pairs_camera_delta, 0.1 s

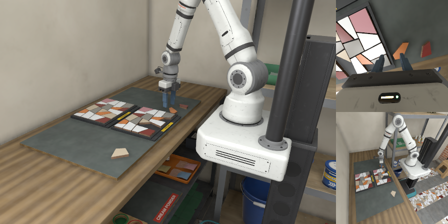R 4 -42 1351, -4 92 40, 65 -28 71, 44. Base. Camera 573, 4 -91 -40

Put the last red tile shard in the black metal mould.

position x=+45 y=-11 z=+38 rotation rx=+0.2 ry=-0.1 rz=-0.2 grip=-2 | base forward=+0 left=+0 turn_left=+0.0
